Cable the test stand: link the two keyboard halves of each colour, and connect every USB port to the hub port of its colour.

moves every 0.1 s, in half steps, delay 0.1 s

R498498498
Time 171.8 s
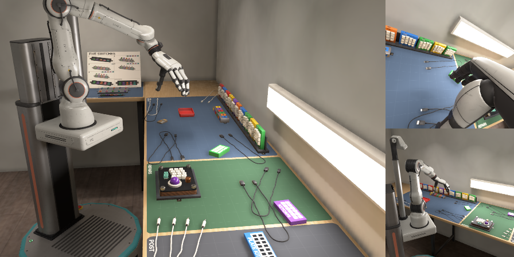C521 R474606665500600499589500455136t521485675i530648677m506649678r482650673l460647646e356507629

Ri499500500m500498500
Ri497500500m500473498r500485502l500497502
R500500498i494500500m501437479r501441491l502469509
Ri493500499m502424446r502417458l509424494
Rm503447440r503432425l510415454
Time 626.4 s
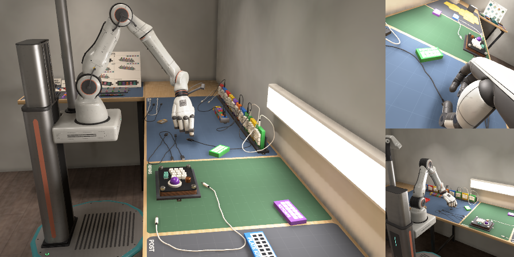C521 R499658645517598503504502400013t524542655i524592656m509561605r486557594l470555584e416517659

R501482494509466493500
R503482494509466493500
R503486496509466493500
R501488494509466493500
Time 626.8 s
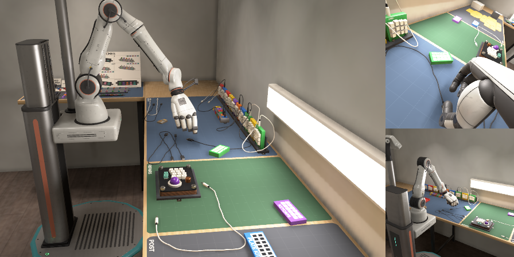C521 R500654644519597514529508405013t524542655i524592656m509561605r486557594l470555584e406512654

R501488494509466493500
R503488494507466493500
R503490496505464493500
R503490496505464493500
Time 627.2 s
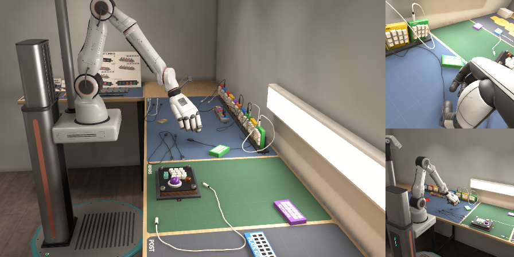C521 R501652644518595525554512417013t524542655i524592656m509561605r486557594l470555584e399510650

R505490495507466495500
R505492493507466495500
R505492493505466493500
R505492495505466495500
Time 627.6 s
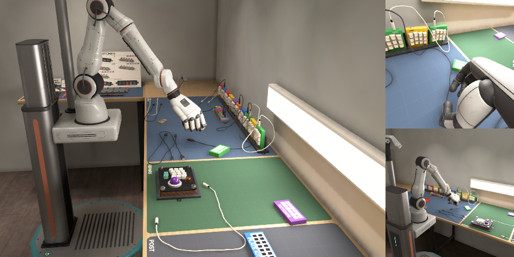C521 R502650643513593534575513435013t524542655i524592656m509561605r486557594l470555584e397509647

R505492495505464495500
R505492495505464495500
R507492495505466495500
R507494495503466496500
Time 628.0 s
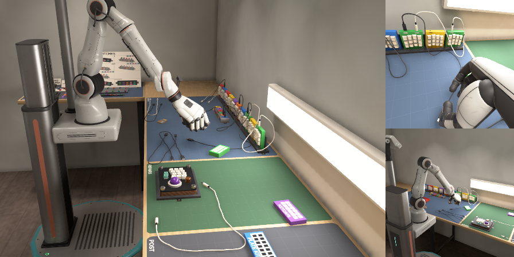C521 R502649643506592540590512458013t524542655i524592656m509561605r486557594l470555584e399510643

R505494495503464496500
R506494497505464495500
R506496497506466497500
R505498495506466497500
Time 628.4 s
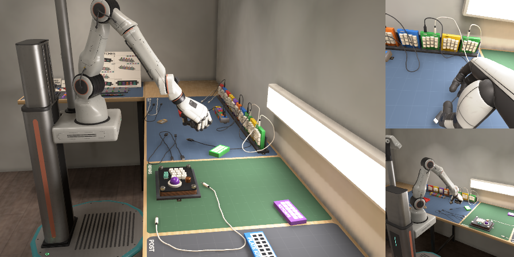C521 R503648643497590543598510485013t524542655i524592656m509561605r486557594l470555584e404512639

R505498495505464495500
R506498497505464495500
R506498497506466497500
R504498498506466497500
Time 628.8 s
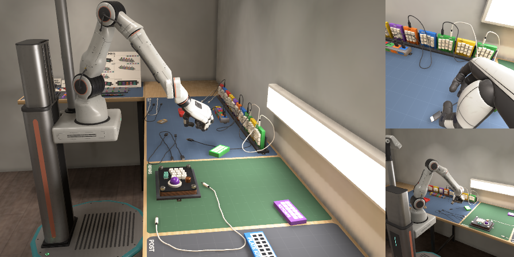C521 R504648642487589543599508512013t524542655i524592656m509561605r486557594l470555584e411516634

R504500500505466495500
R504500500503464496500
R506500499504464498500
R506500499506464497500
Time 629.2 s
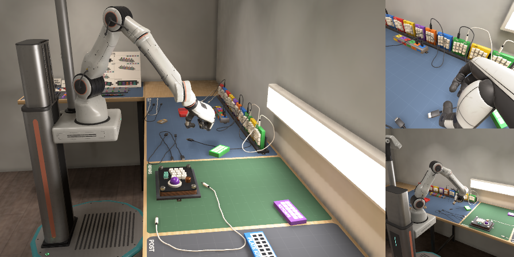C521 R505648641478589541592505539013t524542655i524592656m509561605r486557594l470555584e419520629

R504502498506466499500
R502502498504466500500
R504502500504464500500
R504504502504464500500
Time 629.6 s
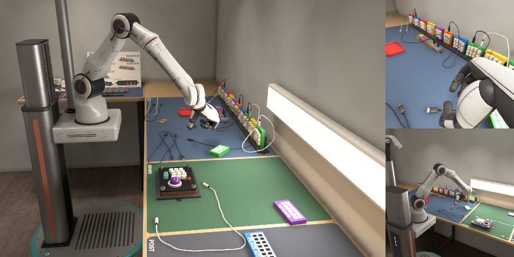C521 R505649641469588536578502562013t524542655i524592656m509561605r486557594l470555584e427527625

R504506502504464500500
R504510500504466502500
R504520500504476503500
R502528500504486503500
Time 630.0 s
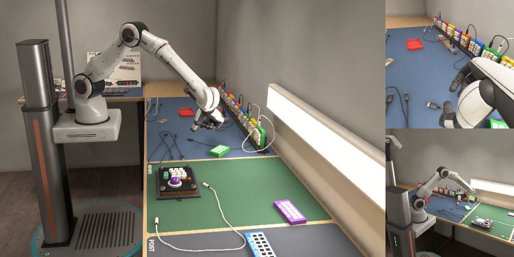C521 R506651640460587529559500580013t524542655i524592656m509561605r486557594l470555584e436536624

R498518500
R498506500
R498498500500500500500
hold
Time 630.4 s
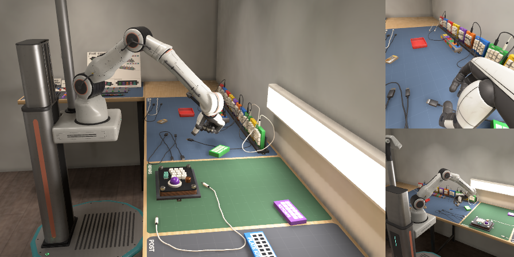C521 R506654640457586529556500583013t524542655i524592656m509561605r486557594l470555584e440541622

hold
R481510510
R464522520
R457532523
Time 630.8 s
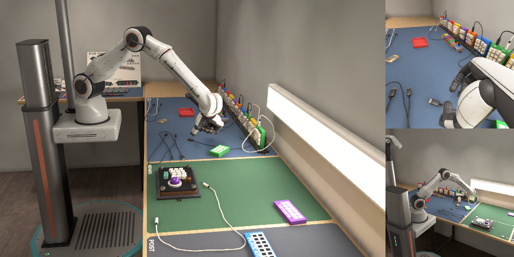C521 R503656641457585529556500583013t524542655i524592656m509561605r486557594l470555584e440540623

R460536519
R471536514
R483534508498498500500
R492528503498498498500
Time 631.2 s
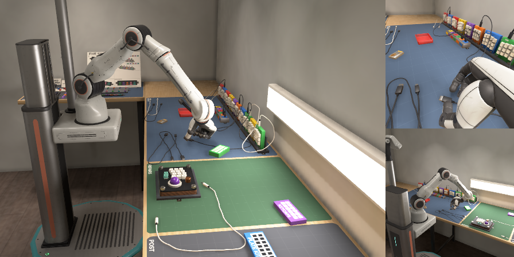C521 R496664645457585529556500583013t524542655i524592656m509561605r486557594l470555584e439539623

R496520502
R498512500
R498508500
hold
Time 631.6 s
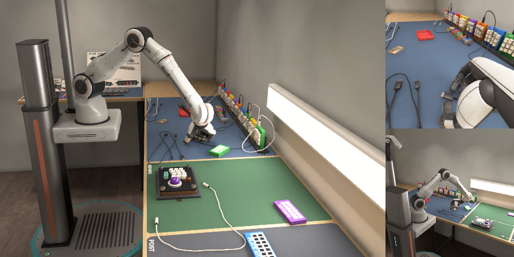C521 R496668645457586528555500583013t525542654i525591656m509561605r486557594l470555584e441541623

Rt499502499i500497499m500501499r500500498l500500499
Rt500505499i501495499m500500496r500500496l500500496
Rt500506498i501494498m500500495r500500496l501501496
Rm500500495r500500496l501501496
R498500500t499501500i499500500m500500495r500500496l501501496
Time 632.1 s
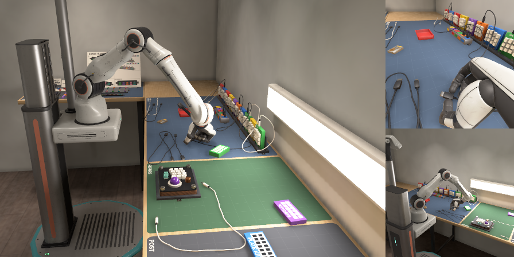C521 R496668645457586528555500583005t526547652i526586654m509561600r486557590l470556580e441541623

R498498500t499499501i500502501m500500496r500500496
Rt499497502i500503502m500500496r500501496l500501497
Rt499500501i500499501m500501498
Rt499503500i500496500m500501498r499502498l500501499
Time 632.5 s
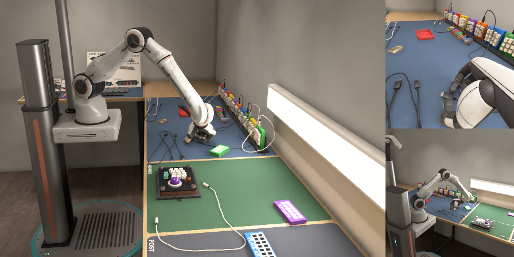C521 R496668645457586528555500583006t525547653i526587655m509562595r486557585l470557576e441541623

Rt500505499i501494499m500501497r499501497l500501498
Rt500505499i501495499m500501497r500501497
Rt500504499i501496499m500501497r500501497l500501498
Rt500504499m500501498r500502498l500501498
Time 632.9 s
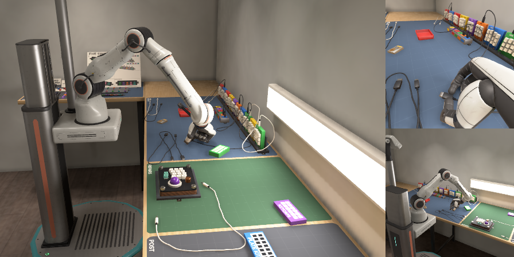C521 R496668645457586528555500583001t525550653i526582655m509563591r486559582l469558574e441541623

Rt500505499i500496499
R498498502m500500499r499502498
R498492502t500505499i501495499
R496484500t500506498i501495498
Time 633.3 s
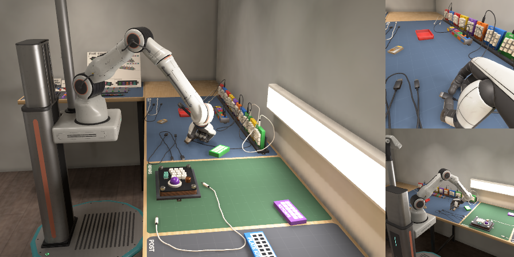C521 R496668645457586528555500583001t525551654i526582656m509564590r486561580l469559572e441541623

R498476500t500504499i501496499
R498470500t500502499i500498499m500500501r500500501l501500501
R498460504500500498500m500500502r500499502l501499502
R499452510497498494500m500499503r500499502
